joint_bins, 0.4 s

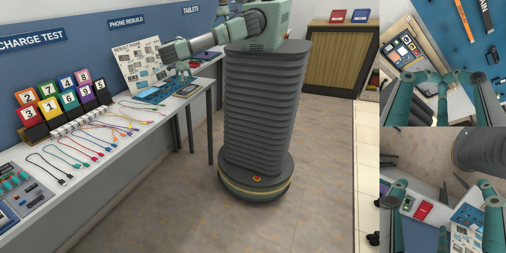R joints 103 53 -76 123 -119 133 114, 380 -247 1082, 0 0 -100, 0 100 0, 142, tips 0 -82 147, 71 41 147, -71 41 147. L joints 73 43 -86 113 -139 106 36, 445 190 836, 1 0 -100, 100 0 1, 4, tips 0 10 133, 9 -5 133, -9 -6 133. Torso joints 349. Base. Camera -298 1200 1310, 49 -68 -54, -84 -54 -8

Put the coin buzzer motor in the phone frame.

128 128 128 128 128 128 128 255 128 128 128 128 128 128 128 128 128 120 120 124 164 111 139 166 0 128 128 128 128 128 128 128 128 128 128 128 128 128
